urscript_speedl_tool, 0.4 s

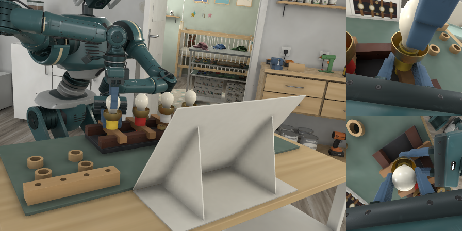R -163 297 1020, 0 100 1, -27 -1 96, 43. L -164 369 1025, 23 38 -90, -97 -1 -25, 37. Base. Camera 444, 3 30 95, 100 -10 0

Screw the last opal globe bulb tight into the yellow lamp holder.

speedl(in_tool([0.000, 0.000, 0.001, 0.01, -0.01, 2.12]), a=5) # right
rq_move(177) # right
speedl(in_tool([0.000, 0.000, 0.000, 0.00, 0.00, 0.00]), a=5) # left
rq_move(193) # left
set_base([0.000, 0.000, 0.000])
